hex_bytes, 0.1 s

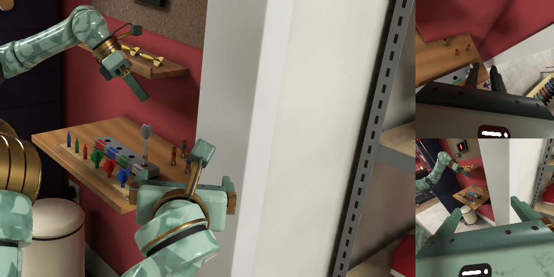R -2 353 658, 1 17 99, 100 0 -1, 110. L -120 398 1160, 66 74 -14, 6 -24 -97, 25. Base. Camera 616, 4 39 92, 100 -9 0

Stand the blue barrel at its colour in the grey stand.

80080080080080080000082B7CE8BF8BE7AC7ACC59800800800
